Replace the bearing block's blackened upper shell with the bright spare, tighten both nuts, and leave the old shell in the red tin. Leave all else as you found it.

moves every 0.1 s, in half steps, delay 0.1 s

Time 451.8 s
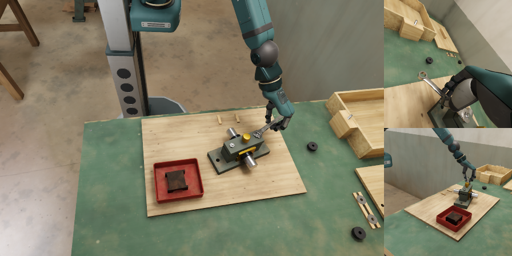C555 R578655364496600497566501425008t514534624i521557625m505556625e516546439

R497486493518530489500
R497486491516528490500t504518494i499493498
R500488488514526490500
R502492486509520491500
R505494483505512495500t506519493i499496498
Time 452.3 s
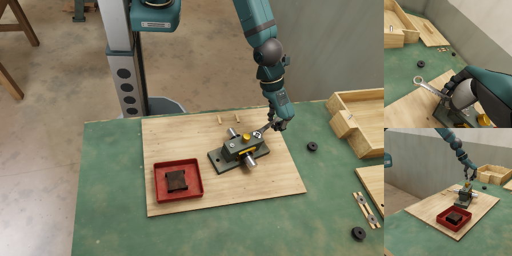C555 R578652363507599511546507412009t512532624i522555625m504557625e515546438

R507496481501506496500
R509498479499504496500
R507498479497504495500
R507498479
hold
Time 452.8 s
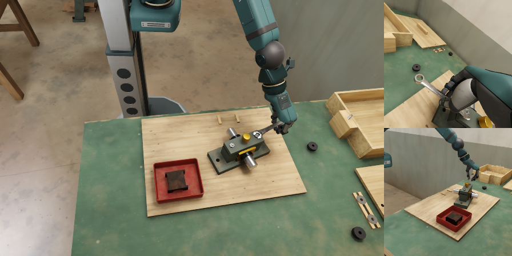C555 R580652360511599512542506409009t514531624i521555624m504555624e516548437

hold
hold
R501496494t504521493m500494497
R501496492
R502496488496500497500
R504498485
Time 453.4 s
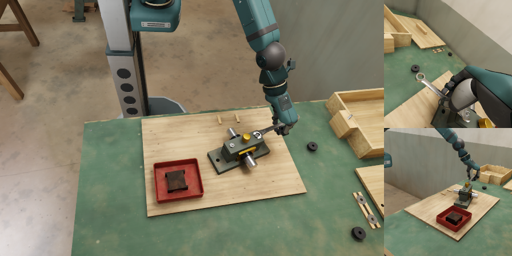C555 R580652359511599511542506409009t515531624i521555624m504554624e516549436

R505498483496500497500
R505498481496500497500
R503498482496500497500
R503498484m500496498
R502496486
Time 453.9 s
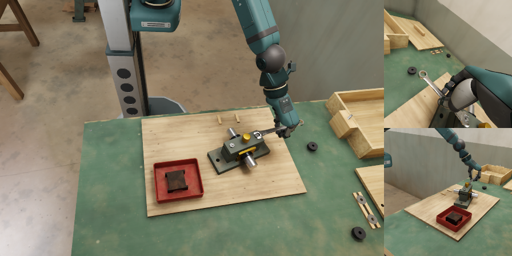C555 R581652356513599509541503409008t517531624i521555624m504553623e516550435

Rt500522492
hold
hold
R500498500
R499498506500500500500m501497499
R501498508502498500500t499522492i500494498
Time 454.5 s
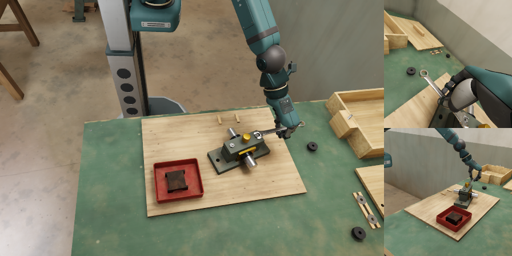C555 R581651356513599509541503409008t517531624i521556625m503553623e516550435

R505500507m501495498
R509500507t499520493i499492497m500494497
R511500508500496500500t501517494i498488495m500494497
R513502510t501507498
R513500510t500493505i500499502m500500503
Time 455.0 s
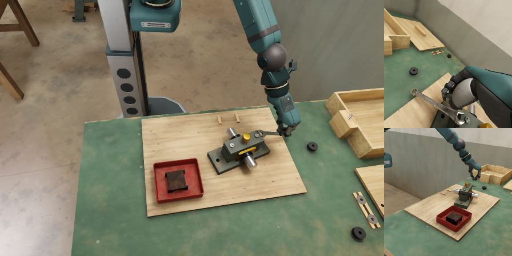C555 R582651358512599510542504409000t515546620i521554624m504551623e517549436

R509500506500498500500t500494504i501500502
Rt500497503i501498501
Rt500501501i500497500
R500492500t500501499i500498499m500500499
R498468500t500496500i500503500m500505500
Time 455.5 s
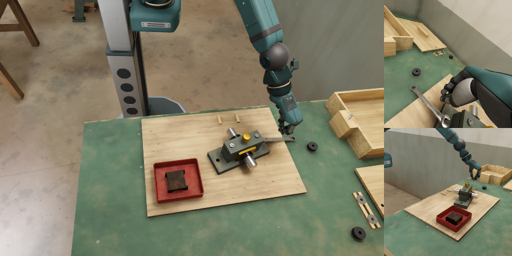C555 R584651359512599510543504410000t515540624i521553626m504551626e517550436

R488448500t500489500i500511500m500513500
R457446501496502499500t500486500i500514500m500516500
R425460502494504501500t500489500i500513500
R403478501491504503500
R395492499491506503500i500503500
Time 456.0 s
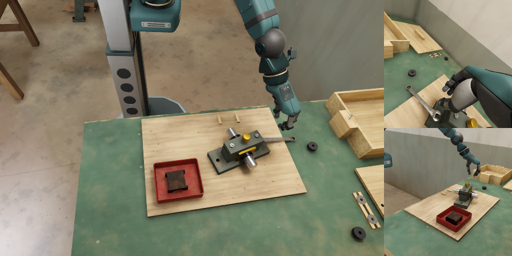C555 R576641359512599507542501409022t515528624i521565626m504565625e511541440

R391500501491506503500
R389502500491508505500
R387500500491508505500
R389500498491508505500
R389500498491508507500
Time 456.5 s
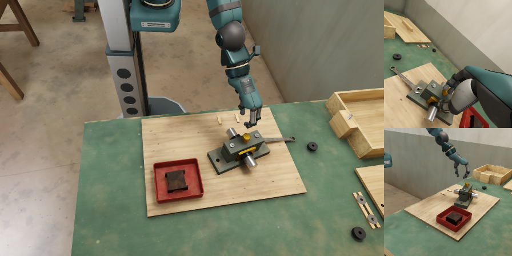C555 R549640359510599498536494407027t515526624i521568626m504567625e499532445

R387500498491510507500
R387500500491512507500
R387500500491512507500
R387500498493512507500
R387502498492512509500
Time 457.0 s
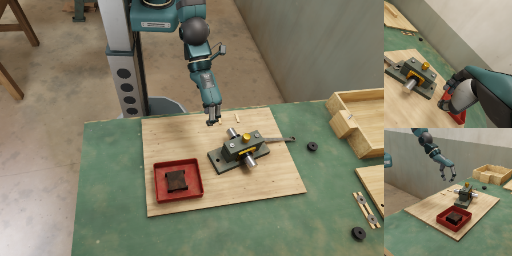C555 R520640358504599488528488405027t515526624i521568626m504567625e489527448

R387500500492512509500
R387500500492514509500
R391500499492514509500
R399502500492514509500
R411500500495512507500
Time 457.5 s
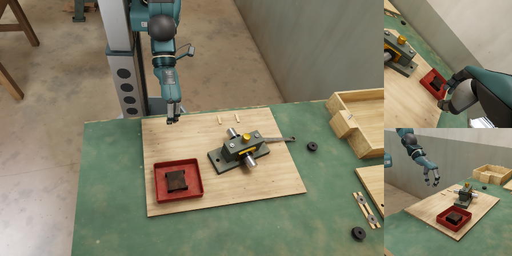C555 R492640358496598482518483403027t515526624i521568626m504567625e480525450

R431500499495508505500
R462500500497504504500
hold
hold
hold
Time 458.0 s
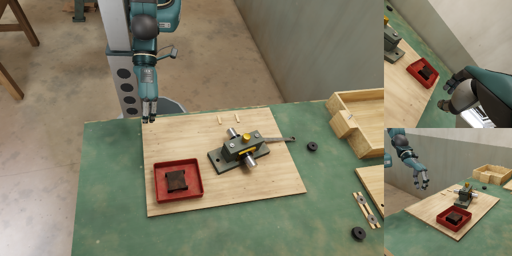C555 R479640358491597479513480403027t515526624i521568626m504567625e476525450

R498500500 B501500500
B506500500
B515500500
B525500500
B534500500
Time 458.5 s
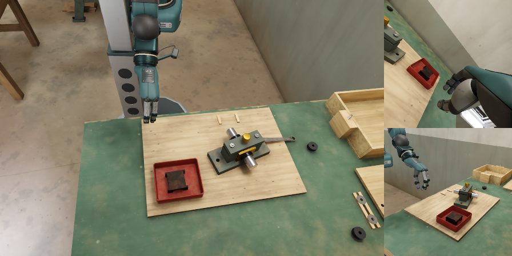C555 R481640358491597479513480403027t515526624i521568626m504567625e478525450

B543500500
B551500500
B558500500
B563500500
B567500500
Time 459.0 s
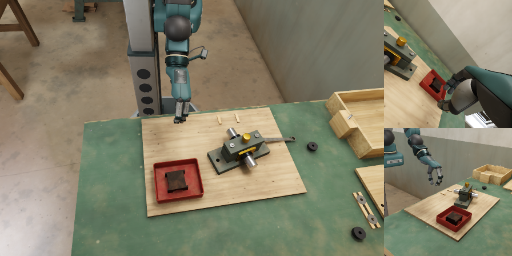C555 R504640359491597479513480403027t515526624i521568626m504567625e501525451

R498500500500500500500 B571500500
R500500500 B573500500
B574500500
B573500500
B570500500
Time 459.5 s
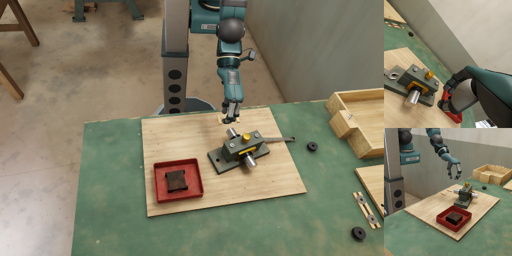C555 R540641360491597479513480403027t515526624i521568626m504567625e537525452

B567500500
B562500500
B556500500
B548500500
B541500500
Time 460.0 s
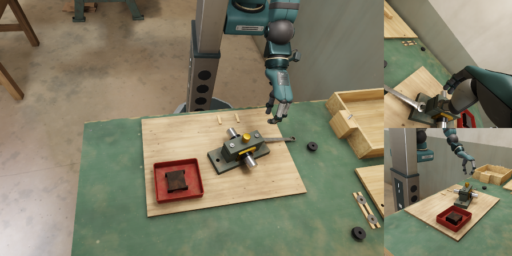C555 R574641361491597479513480403027t515526624i521568626m504567625e571525453

B532500500
B523500500
B513500500
hold
hold
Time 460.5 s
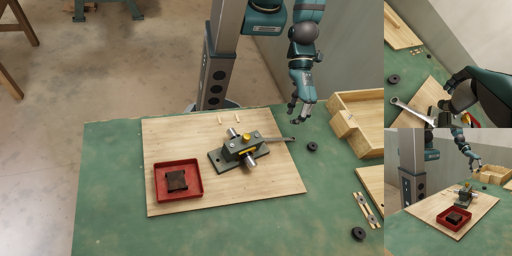C555 R589641362491597479513480403027t515526624i521568626m504567625e586525454

hold
hold
hold
hold
hold
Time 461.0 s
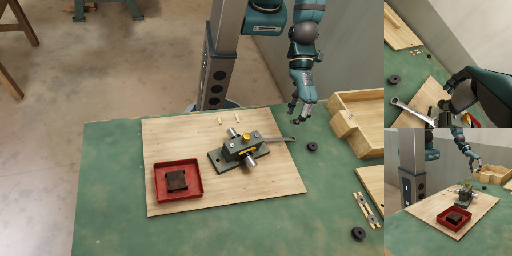C555 R589641362491597479513480403027t515526624i521568626m504567625e586525454

R498516500500498502500
R498536498501496506500
R496554497503492509500
R496560497502492511500
R494560497500492510500
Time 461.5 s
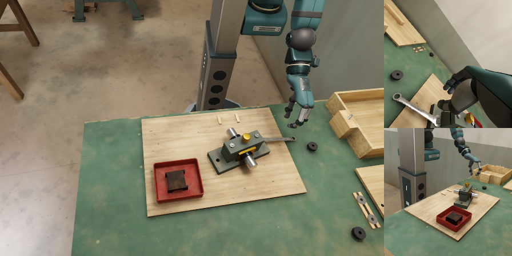C555 R588647361488597479516481403027t515526624i521568626m504567625e586528449

R494556497500492510500
R496550497501494508500
R498540500501494506500
R498522500
R500506500
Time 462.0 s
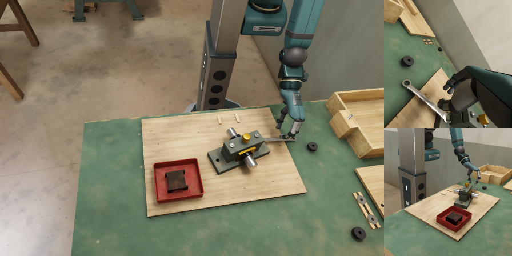C555 R587661361482596479524484404027t515526624i521568626m504567625e586535439

hold
hold
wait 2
R500516500506500501500
R502532500510500500500
R502542500512500500500
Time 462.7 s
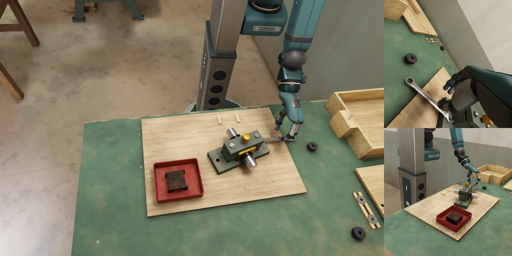C555 R587663361481597482525486404027t515526624i521568626m504567625e586536437

R502544502512500500500
R500540502
R500534502504500501500
R500520500
hold
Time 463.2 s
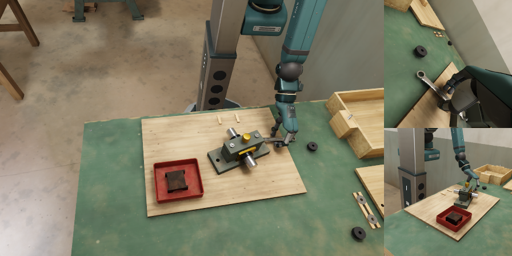C555 R587673361481598488525493403027t515526624i521568626m504567625e586543431

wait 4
R502500500
hold
hold
hold
Rt500505500i500494500m500496500
R500502500500500500500
Rt500505500i500494500m500496500
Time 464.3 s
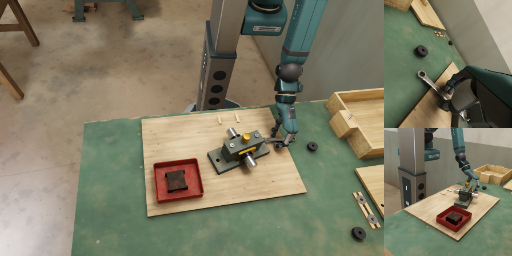C555 R587674361482598488525493403023t515528624i521565626m504566625e586543431

Rt500504500i500494499m500496500
Rt500504500i500494500m500496500
Rt500504500i500495500m500496500
Rt500499500i500501500m500495500
Ri500501499m500495500
